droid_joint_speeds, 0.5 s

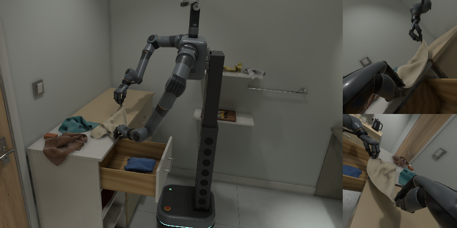R joints 79 46 -115 101 18 -14 73, 523 15 1061, 3 6 -100, 54 84 7, 0, tips 16 46 123, 24 54 125, 6 49 125, -13 47 121. L joints 10 73 -74 90 58 45 -1, 449 338 965, 51 -35 -78, -64 45 -62, 0, tips 17 -37 125, 24 -52 125, 6 -51 126, -13 -48 121. Torso joints 917. Base. Camera 37 1776 1735, 7 -92 -38, -99 -9 5

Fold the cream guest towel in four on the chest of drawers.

[-0.02, 0.01, 0.03, 0.02, -0.02, -0.03, 0.01, 1.00, 0.000, 0.000, 0.000, 0.000, 0.000, 0.000, 0.000, 0.000, 0.000, 0.000, 0.000, 0.000, 0.02, 0.05, 0.01, 0.07, 0.00, -0.09, 0.01, 1.00, 0.000, 0.000, 0.000, 0.000, 0.000, 0.000, 0.000, 0.000, 0.000, 0.000, 0.000, 0.000, 0.000, 0.000, 0.000, 0.000]
